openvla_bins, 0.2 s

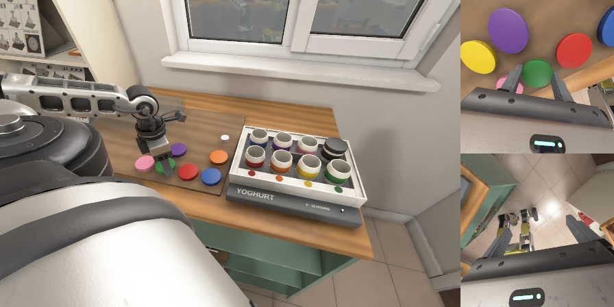R 395 185 46, 0 70 71, 70 51 -50, 110. L -197 33 552, 0 70 71, 51 61 -61, 57. Base. Head 46 45. Camera 448, 0 -70 -71

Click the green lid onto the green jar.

128 128 128 128 128 128 255 134 111 109 128 128 128 107 128 128 128 128 128
